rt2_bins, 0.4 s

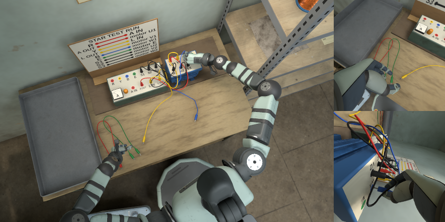R 652 -357 1012, 81 -8 -58, 26 94 23, 0, tips 9 31 104, 13 50 105, 6 38 52, -8 36 47. L 429 151 1012, -7 -75 -65, -57 -51 65, 17, tips 13 -19 104, 13 -60 105, 5 -37 62, -8 -34 56. Base. Camera 209 72 2268, 20 -13 -97, -57 -82 0

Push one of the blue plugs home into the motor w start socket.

0 129 128 125 129 126 128 254 128 128 128 128 128 128 128 128 128 128 128 128 128 128 128 128 128 128 200 128 128 128 128 128 128 128 128 128 128 128 128 128 128 128
